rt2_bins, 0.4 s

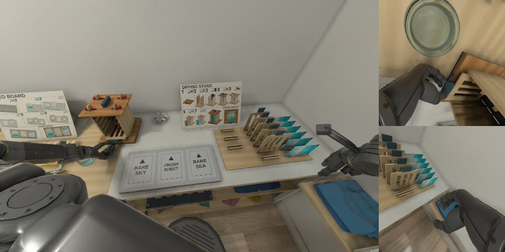R 416 -310 265, 0 0 -100, 83 -56 0, 34, tips 15 22 125, 23 71 125, 6 71 126, -10 40 66, -21 39 60. L 293 632 53, 97 -4 -23, 23 -5 97, 13, tips 15 -33 124, 24 -61 126, 6 -60 125, -10 -41 64, -21 -39 58. Base. Head 23 46. Camera 64 33 666, 64 27 -72, 39 -92 0

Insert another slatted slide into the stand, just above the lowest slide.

0 127 128 128 128 128 128 164 128 128 128 128 128 128 128 128 128 128 128 128 128 128 128 133 126 137 128 128 128 220 128 128 128 128 128 128 128 128 128 128 129 129 128 127 129 128 128 128 128 128
